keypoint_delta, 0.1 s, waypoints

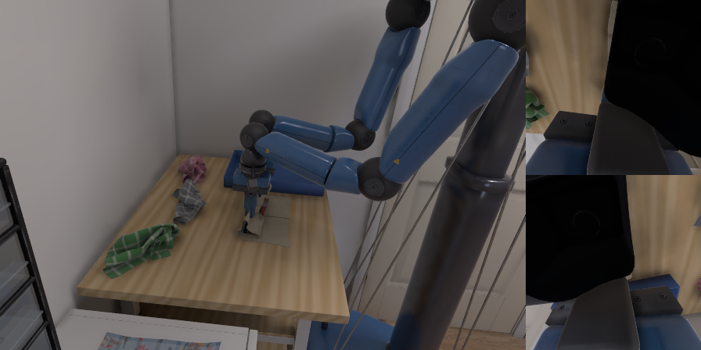R 18 526 949, 1 100 0, -99 1 16, 2. L -2 528 834, 0 100 0, 99 0 -16, 2. Base. Camera 583, 3 44 90, 100 -6 0

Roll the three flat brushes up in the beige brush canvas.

R499496502495500499504500498 L498495501496499501505500500 B500500500
